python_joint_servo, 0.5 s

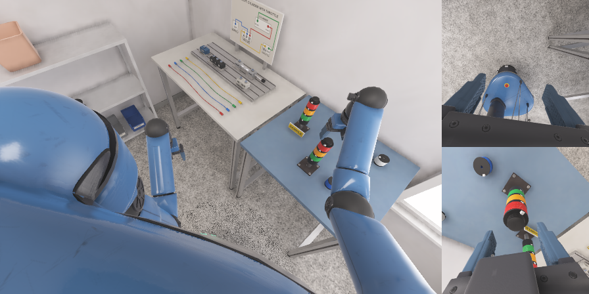R joints -8 44 70 0 -104 164, 696 -126 257, 17 2 -98, -41 91 -5, 70. L joints 38 -2 117 0 -113 -170, 342 422 131, 3 1 -100, 74 -67 1, 94. Torso joints 804. Base. Camera 91 35 866, 47 27 -84, 49 -87 0
right.servo_j([-0.145, 0.767, 1.223, 0.000, -1.816, 2.862])
right.gripper.move(0.070)
left.servo_j([0.671, -0.037, 2.045, 0.005, -1.978, -2.975])
left.gripper.move(0.094)
torso.move(0.804)
base.move(0.000, 0.000, 0.000)

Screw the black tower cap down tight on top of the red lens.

right.servo_j([-0.145, 0.464, 1.752, 0.001, -1.700, 2.863])
left.servo_j([0.672, -0.038, 2.046, 0.006, -1.978, -2.976])
